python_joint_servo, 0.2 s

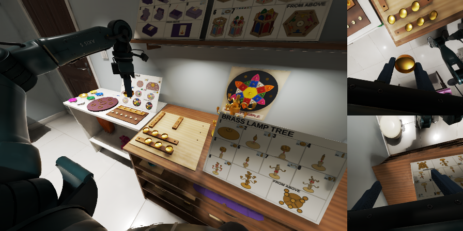R joints 157 70 -126 101 -64 115 -151, 349 -400 416, -1 0 -100, 0 100 0, 110. L joints 130 61 -113 85 -74 108 -16, 446 407 355, -7 5 -100, -62 -79 0, 42. Torso joints 411. Base. Head 25 35. Camera 109 37 556, 74 35 -57, 42 -91 0
right.servo_j([2.743, 1.225, -2.195, 1.755, -1.118, 2.009, -2.632])
right.gripper.move(0.110)
left.servo_j([2.261, 1.057, -1.978, 1.482, -1.287, 1.886, -0.279])
left.gripper.move(0.042)
torso.move(0.411)
base.move(0.000, 0.000, 0.000)
head.move(0.437, 0.612)

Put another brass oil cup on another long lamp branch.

right.servo_j([2.742, 1.225, -2.195, 1.753, -1.118, 2.008, -2.634])
left.servo_j([2.260, 1.056, -1.978, 1.481, -1.287, 1.886, -0.279])
left.gripper.move(0.033)
base.move(0.001, 0.000, -0.006)
head.move(0.434, 0.612)
